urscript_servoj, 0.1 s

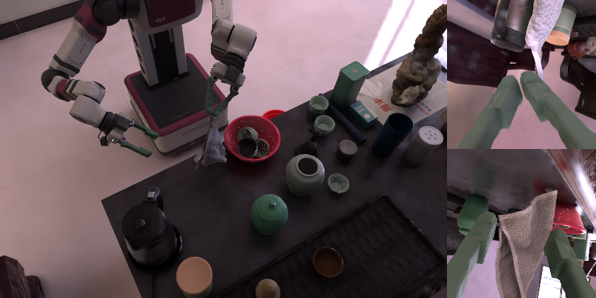R joints 9 55 120 81 -62 -18, 486 -274 134, 54 62 -57, -74 68 3, 50. L joints 63 -15 90 25 -89 21, 587 -105 299, 48 -74 -47, 55 67 -50, 2. Torso joints 370. Camera 1111 -378 1021, -47 28 -84, 50 86 0
servoj([0.1590, 0.9618, 2.0961, 1.4100, -1.0787, -0.3080]) # right
rq_move(127) # right
servoj([1.1029, -0.2656, 1.5679, 0.4423, -1.5619, 0.3619]) # left
rq_move(251) # left
set_torso([0.370])

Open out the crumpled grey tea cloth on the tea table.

rq_move(255) # left
